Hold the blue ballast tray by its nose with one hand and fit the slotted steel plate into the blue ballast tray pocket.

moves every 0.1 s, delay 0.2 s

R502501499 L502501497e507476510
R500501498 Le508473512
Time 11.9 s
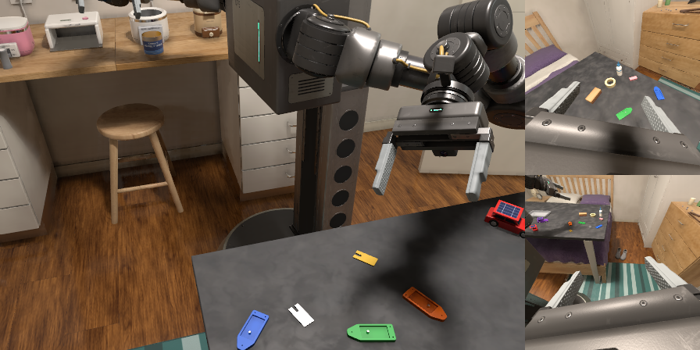C535 R411571509526544414411477461110e386578609 L545587364463546419424536555110e616595436

hold
L501499497e506471510
R500501497 L499498495501499501500e508464511
L497496494e506458508
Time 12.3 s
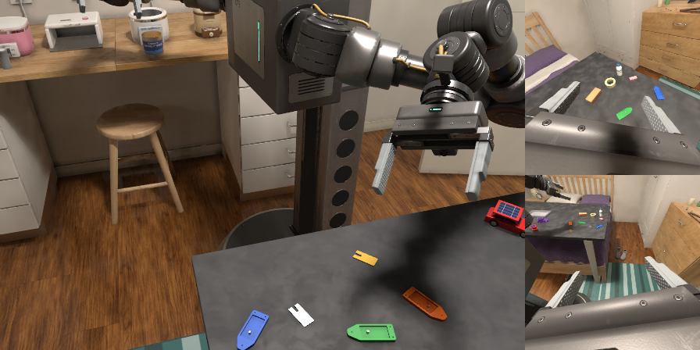C535 R411571509526543414411477461110e386578609 L545586364462545419424536555110e616594436

L495495494501499500500e505455506
L493494494502499500500e504451505
L491494493503499500500e502445504
L489494492503500500500e499443504
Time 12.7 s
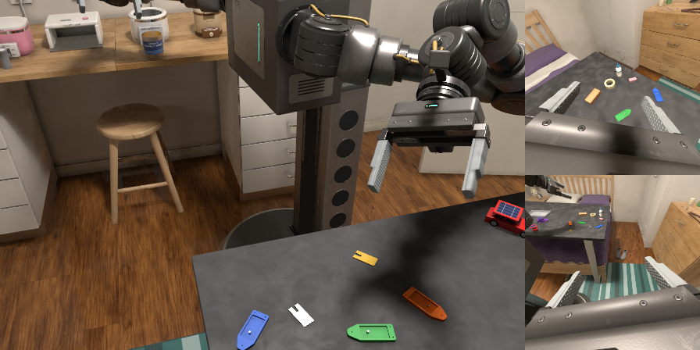C535 R411571509526544414411477461110e386578609 L543584363464547419424535554110e617587436

L485494491503500500500e496439502
L482497491504499501500e493437501
L480498491504499501500e489434501
L477500491505499501500e484433498
